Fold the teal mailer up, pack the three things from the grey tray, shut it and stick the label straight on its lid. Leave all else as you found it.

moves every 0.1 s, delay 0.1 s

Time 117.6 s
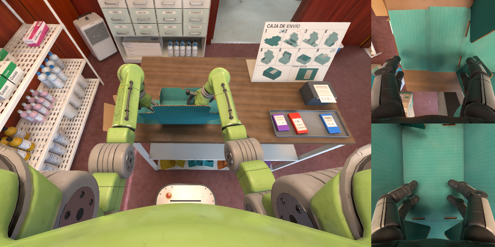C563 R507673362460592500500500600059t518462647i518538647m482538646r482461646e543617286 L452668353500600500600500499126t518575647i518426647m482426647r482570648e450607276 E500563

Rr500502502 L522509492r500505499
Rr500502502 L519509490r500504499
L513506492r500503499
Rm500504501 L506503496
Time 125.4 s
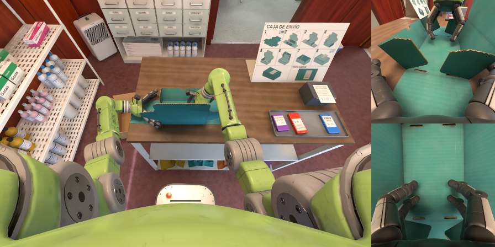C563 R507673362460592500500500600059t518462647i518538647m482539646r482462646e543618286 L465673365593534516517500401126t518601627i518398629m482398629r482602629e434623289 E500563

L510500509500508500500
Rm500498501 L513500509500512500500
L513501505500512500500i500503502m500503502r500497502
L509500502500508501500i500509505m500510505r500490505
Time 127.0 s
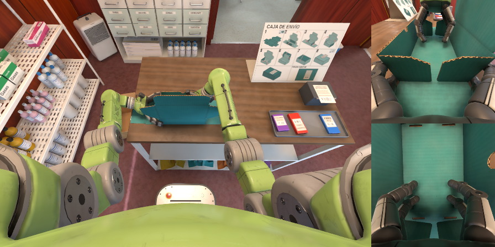C563 R507673362460592501500500600059t518462647i518538647m482538647r482461647e543618286 L470673363594534500500501400126t518592633i518414638m482419641r482586638e433619297 E500563

Lt500497502i500508504m500511504r500489505
L503502497t500497502i500508504m500513505r500488505
Rr500510501 Lt500497502i500509504m500515506r500487506
Lt500496502i500510505m500516506r500486506
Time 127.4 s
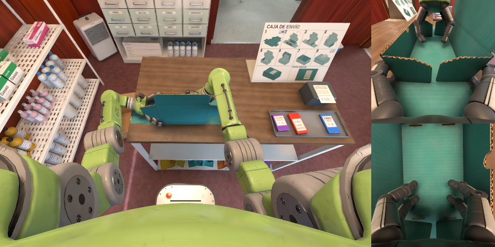C563 R507673362460592500500500600059t518462647i518538647m482538647r482461647e543618286 L470672363594534500500501400126t518588635i518416640m482419641r482584639e434619297 E500563

Lt500496502i500512505m500518506r500485506
Lt500496502i500513506m500519507r500483507
Lt500496502i500514506m500520507r500482507
Rr500511500 L503502497i500515507m500522507r500480508
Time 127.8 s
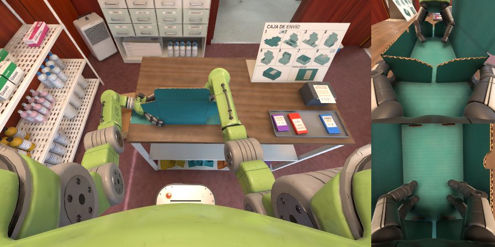C563 R507673362460592500500500600059t518462647i518538647m482537647r482461647e543618286 L470672363594534500500500400126t518584638i518419641m482420642r482583639e433619297 E500563

Rm500501500 Lt500497502i500516507m500523507r500479508
R501513496r500512500 Lt500496502i500517507m500524507r500477508
R501502496 Li500518507m500526507r500475508
R501488497 Lt500495502i500520507m500527507r500474509
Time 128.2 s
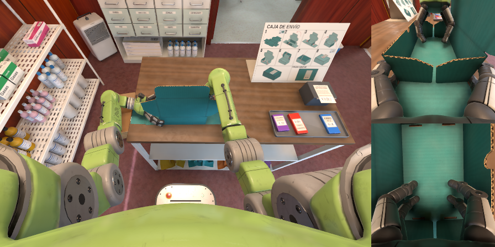C563 R507673361460592500500500600059t518462647i518538647m482539646r482465647e543617285 L470672363594533500500500400126t518583639i518420641m482421642r482583639e434619296 E500563

R501468502 Lt500494502i500520507m500528507r500472509
R500449506m500499500r500495500 Lt500492503i500520506m500528507r500468509
R498443506500499501500r500491500 Lt500490504i500520507m500529507r500466510
R493444504500497501500 Lt500490504i500521507m500531507r500464510
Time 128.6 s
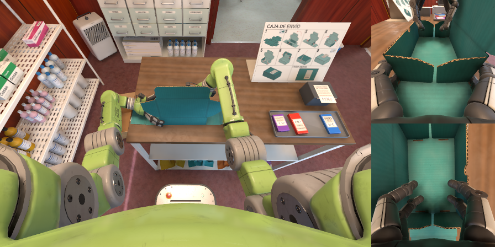C563 R506656362459591500500500600059t518462647i518538647m482538647r482467647e542610286 L470672362594534500500501400126t518583638i518422642m482423643r482584639e433620295 E500563

R484447500499492503500r500495500 Lt500489504i500522507m500532507r500463510
R478452494499487505500 Lt500488505i500524507m500534507r500461510
R481465482499488505500e495485502 Lt500487505i500526507m500535507r500460510
R487480471499492504500 Lt500486505i500527507m500537507r500458510
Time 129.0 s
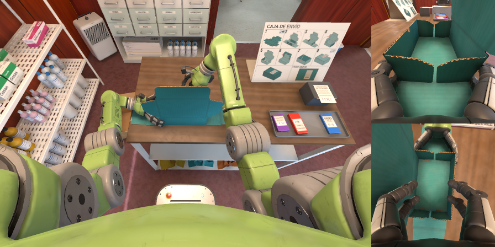C563 R499637360455589494486499599059t518462647i518538647m482538647r482462647e540601290 L470672362594534500500501400126t519583638i518423642m482423643r482584639e434620294 E500563

R494493464 Lt500485506i500527508m500538507r500456510
R498500462e503509471 Lt500484506i500529508m500540507r500454510
R501506465 Lt500483506i500530508m500541507r500452510
R501508474 Lt500482506i500531507m500542506r500451510
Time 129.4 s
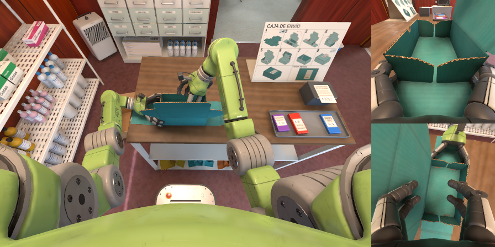C563 R497635346453588493483499599059t518462647i518538647m482538647r482465647e541603278 L470671362594534499499501400126t519583638i518423642m482424643r482584639e433619295 E500563

R500502505r500496500 Lt500481506i500533507m500544506r500449509
R501494535t500498500i500502500m500502500r500493500 Lt500480507i500534508m500545506r500447510
R507491548501497499500t500492500i500508500m500507500r500487500 Lt500479506i500535507m500547505r500446509
R515495542502493498500t500487500i500513500m500513500r500480499
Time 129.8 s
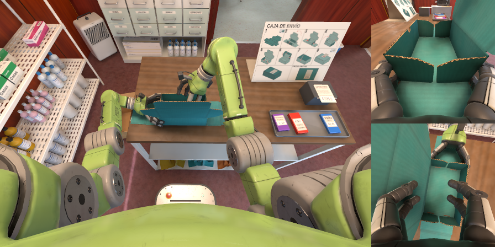C563 R498634355454588491481500598065t518459647i518540647m482540647r482459647e541600287 L470672362594534500499501400126t519583638i518424642m482424643r482584639e434619295 E500563

R525500527504488497500t500484500i500517500m500516500r500482499
R533503513506484496500t500483500i500518500m500518500r500485500
R537506505507481495500t500483500i500518500m500518500r500486500
R538507503507481495500e508495506
